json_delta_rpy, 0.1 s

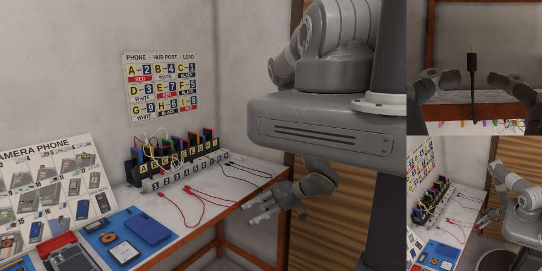R 364 -259 716, 79 3 -61, 1 100 6, 34, tips 0 -30 158, 30 125 156, 0 28 160, -30 126 155. Base. Camera -108 535 1267, 68 -68 -27, -72 -70 -4

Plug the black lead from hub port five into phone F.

{"arm": {"position": {"x": -1.7, "y": -0.4, "z": 0.2}, "grip": 0.21, "middle": {"middle_x": 0.0, "middle_y": -1.9, "middle_z": -0.1}, "ring": {"ring_x": 0.0, "ring_y": 5.9, "ring_z": -2.5}}}
